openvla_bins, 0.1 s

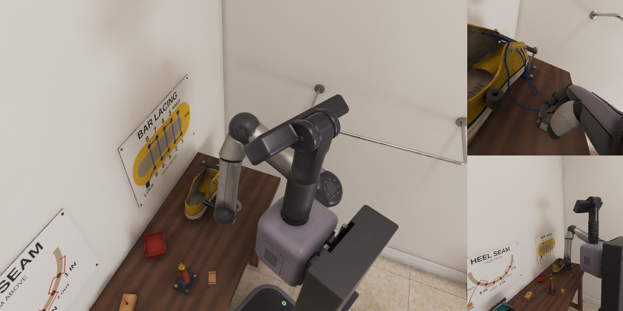R -29 210 1248, -32 47 82, 66 -51 55, 0, tips 14 35 91, 16 41 91, 6 38 53, -8 36 47. Base. Camera 1098, 0 -69 -73

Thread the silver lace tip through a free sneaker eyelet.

126 129 134 128 128 130 1 128 128 128 128 128 128 128 128 128 128 128 128 128 128 128
